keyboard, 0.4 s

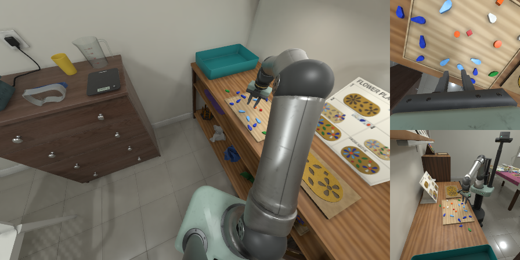R 329 532 548, 0 100 -1, 78 0 -63, 29. Base. Camera 640, 0 82 57, 100 0 0

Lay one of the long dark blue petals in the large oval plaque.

> a22 f37 w88 e7
